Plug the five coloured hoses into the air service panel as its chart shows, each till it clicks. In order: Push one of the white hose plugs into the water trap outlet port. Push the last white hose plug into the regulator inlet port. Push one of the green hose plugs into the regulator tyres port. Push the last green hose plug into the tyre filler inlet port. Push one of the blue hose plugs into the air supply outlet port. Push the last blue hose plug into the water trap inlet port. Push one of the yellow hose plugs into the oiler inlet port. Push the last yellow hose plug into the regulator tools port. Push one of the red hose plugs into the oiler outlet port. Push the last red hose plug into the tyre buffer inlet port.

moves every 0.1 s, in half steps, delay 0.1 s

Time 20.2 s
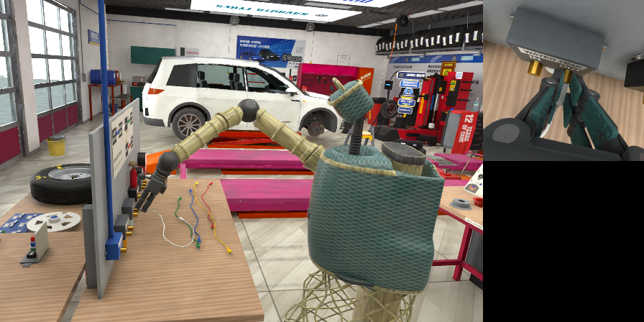C514 R403644600452587492484500599012e513543677

hold
R502498500500500500513
hold
hold
hold
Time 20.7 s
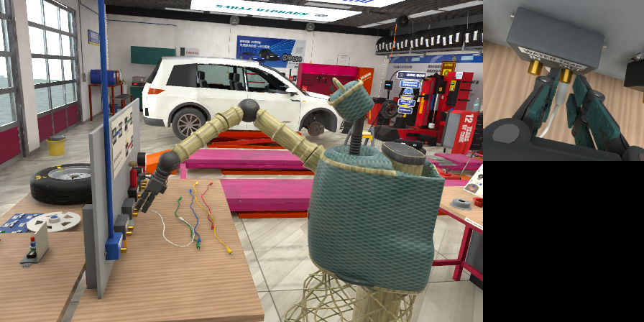C514 R403644600452587492484500599025e514543677

hold
R513488501502504500500
R528472504502508498500
R544464507500518500500
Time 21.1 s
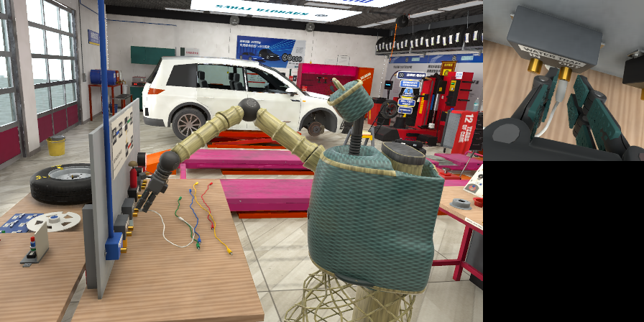C514 R406641601453588494487499599025e516540677

R558472512500528500500
R567480514500536500500
R569486516500538500500
R568492522500538498500
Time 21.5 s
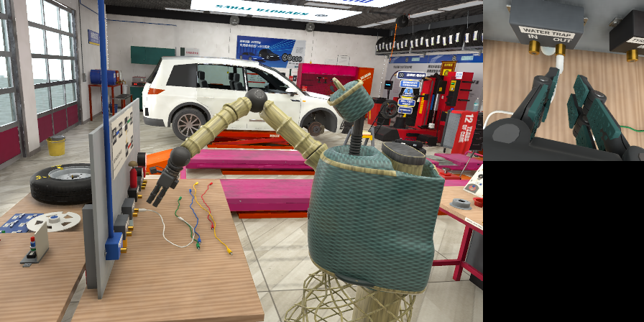C514 R420637604452588505511500599025e524527673

R566500529500538498500
R563508533500538498500
R563516533502538500500
R561524534502538500500
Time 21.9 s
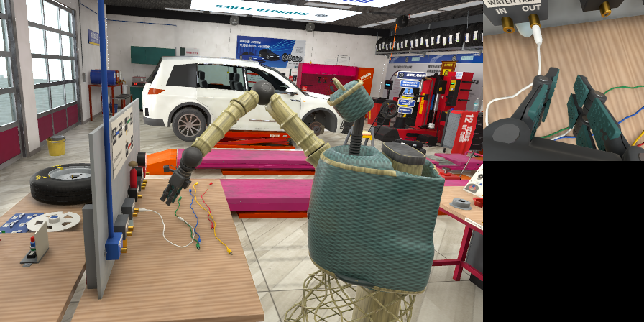C514 R433638610456588518538500593025e530519669

R556532531500538498500e510480469
R550540530500540498500e503488467
R547548529500540498500
R544552523500536498500
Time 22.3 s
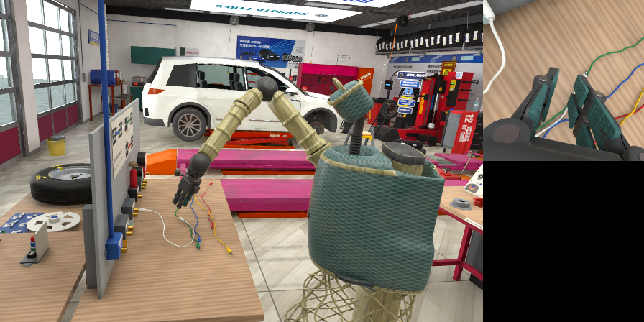C514 R445646617463588529562501578025e531516663

R540554522502534500500
R531544518502526500500
R521530510500518500500
R511512506500510500500
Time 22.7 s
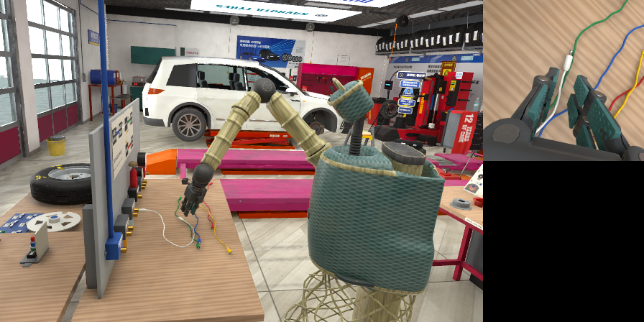C514 R451656621470588536577500564025e528518658

hold
hold
R500500498
hold
hold
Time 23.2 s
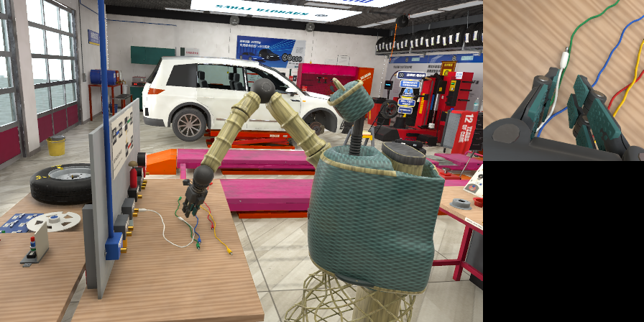C514 R452656621470588537578500563025e528518657

hold
R500500498
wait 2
R490504510
R478510523
R465518536498498500500
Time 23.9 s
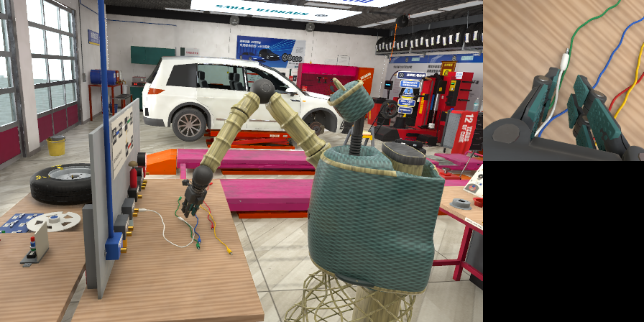C514 R449657623470588537578500563025e527519658

R457526544
R462534543
R472540531
R485534516
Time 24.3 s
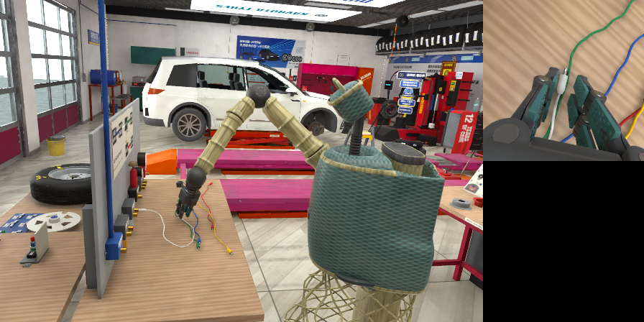C514 R441665631470589536577500563025e522525663

R495524505
R500510500
hold
R500500500
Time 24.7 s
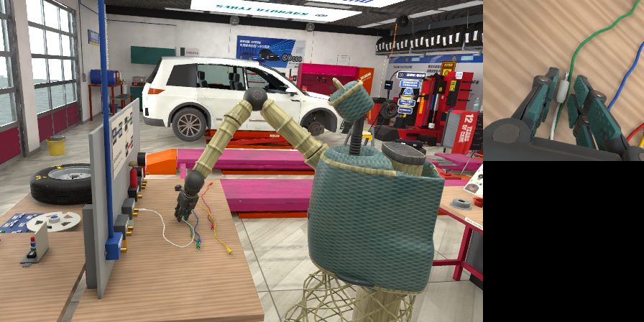C514 R441668632470588536577501564025e521527663

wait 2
R500500502
R498500502
R497500503
hold
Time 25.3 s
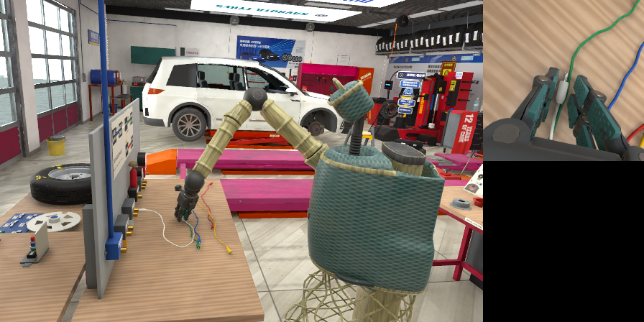C514 R440668633470588536577501564025e521528663

R500500500
hold
R502500500500498500475
hold
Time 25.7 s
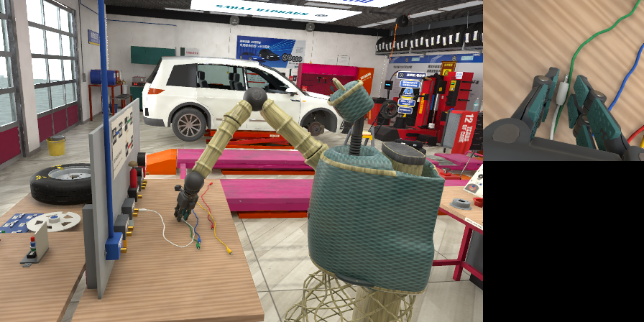C514 R440668633470588535577501564020e521528663

R500500500500500500500
hold
hold
hold
R500480500500496500500
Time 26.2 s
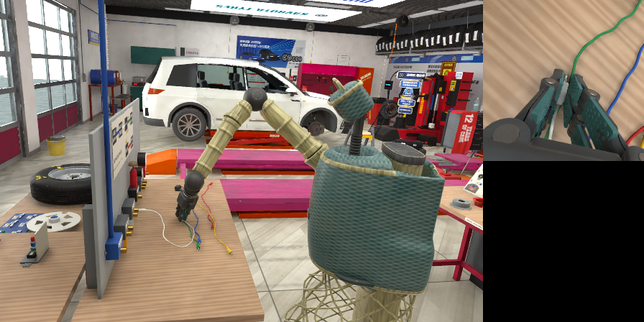C514 R440668633470588535577501564012e521528663

R498458502500490500500
R493434514500480500500
R486424528500470500500
R480424537500466500500
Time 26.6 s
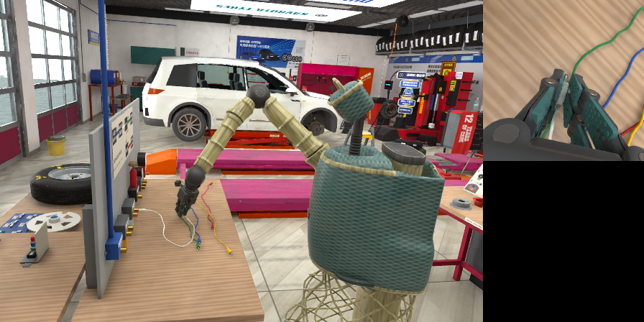C514 R439658635466588532569501572012e528522671

R478430542500464500500
R475440546500462500500
R472450551500462500500
R468464558500462500500
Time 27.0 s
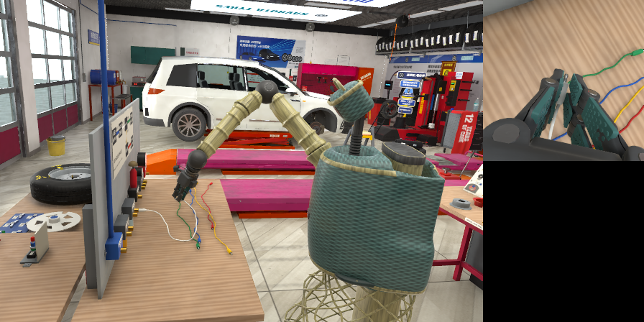C514 R434644644458588522547501588012e538521689

R465476563500462500500
R462488570500462500500
R461496572500462500500
R458502571500462500500
